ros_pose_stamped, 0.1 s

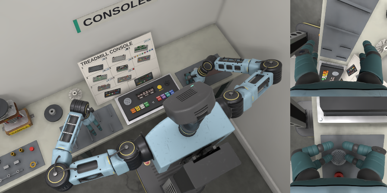R 351 -266 16, 0 41 -91, 100 1 0, 16, tips 18 -17 108, 19 15 107, -19 22 111, -19 -22 111. L 367 343 130, 0 0 -100, 96 28 0, 112, tips 19 66 131, 19 -66 131, -19 -66 131, -19 66 131. Base. Camera -118 263 1435, 34 -17 -92, -45 -89 0
right_pose: {position: {x: 0.3507, y: -0.2664, z: 0.0164}, orientation: {x: -0.688, y: -0.695, z: -0.145, w: 0.147}}
right_gripper: {position: 0.0155}
right_thumb: {thumb_x: 0.0185, thumb_y: -0.0171, thumb_z: 0.1083}
right_index: {index_x: 0.0186, index_y: 0.0146, index_z: 0.1074}
right_middle: {middle_x: -0.0186, middle_y: 0.0222, middle_z: 0.1108}
right_ring: {ring_x: -0.0186, ring_y: -0.0225, ring_z: 0.1106}
left_pose: {position: {x: 0.3671, y: 0.3425, z: 0.1305}, orientation: {x: -0.599, y: -0.801, z: 0.000, w: 0.001}}
left_gripper: {position: 0.1117}
left_thumb: {thumb_x: 0.0186, thumb_y: 0.0661, thumb_z: 0.1312}
left_index: {index_x: 0.0186, index_y: -0.0656, index_z: 0.1313}
left_middle: {middle_x: -0.0186, middle_y: -0.0657, middle_z: 0.1313}
left_ring: {ring_x: -0.0186, ring_y: 0.0659, ring_z: 0.1310}
base: {forward: 0.0000, left: 0.0000, turn_left: 0.000}

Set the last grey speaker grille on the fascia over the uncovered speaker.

right_pose: {position: {x: 0.3507, y: -0.2660, z: 0.0176}, orientation: {x: -0.688, y: -0.695, z: -0.146, w: 0.148}}
right_gripper: {position: 0.0207}
right_thumb: {thumb_x: 0.0184, thumb_y: -0.0185, thumb_z: 0.1091}
right_index: {index_x: 0.0186, index_y: 0.0186, index_z: 0.1094}
right_middle: {middle_x: -0.0186, middle_y: 0.0158, middle_z: 0.1085}
right_ring: {ring_x: -0.0186, ring_y: -0.0150, ring_z: 0.1080}
left_pose: {position: {x: 0.3669, y: 0.3429, z: 0.1304}, orientation: {x: -0.599, y: -0.801, z: 0.000, w: 0.001}}
left_thumb: {thumb_x: 0.0186, thumb_y: 0.0657, thumb_z: 0.1315}
left_index: {index_x: 0.0186, index_y: -0.0660, index_z: 0.1317}
left_middle: {middle_x: -0.0186, middle_y: -0.0660, middle_z: 0.1317}
left_ring: {ring_x: -0.0186, ring_y: 0.0650, ring_z: 0.1315}
